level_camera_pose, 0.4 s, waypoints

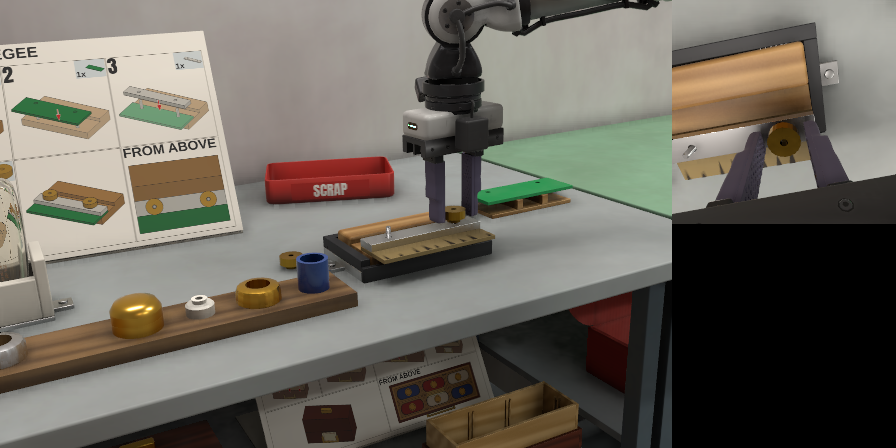R 127 267 864, 0 100 0, 88 0 48, 37. Base. Camera 1128, -2 31 95, 100 5 0
R532567466500600500588500548037 B500500500

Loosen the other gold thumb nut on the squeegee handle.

R532567466500600501590500457037
